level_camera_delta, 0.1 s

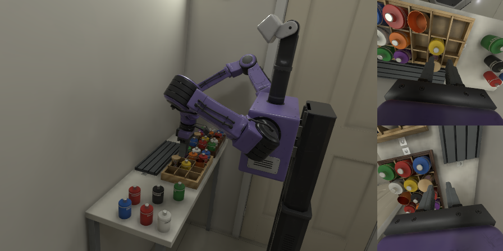R 62 553 1452, 0 100 0, -94 0 33, 30. L 25 556 1095, -6 100 3, -33 0 -94, 30. Base. Camera 677, 3 36 93, 100 -9 0

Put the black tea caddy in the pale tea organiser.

R500500500500500500500 L472508438499500498500 B500500500
